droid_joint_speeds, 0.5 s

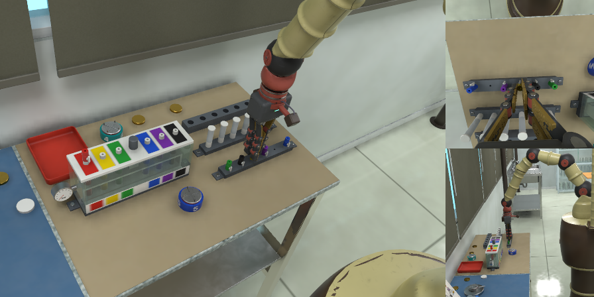R joints 8 32 34 85 1 29 -18, 606 -76 48, -1 0 -100, -16 99 1, 10. Torso joints 262. Camera 0 447 782, 59 -41 -69, -43 -89 16

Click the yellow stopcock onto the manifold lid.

[-0.01, -0.16, -0.05, 0.08, 0.00, 0.12, 0.01, 0.98, 0.000]
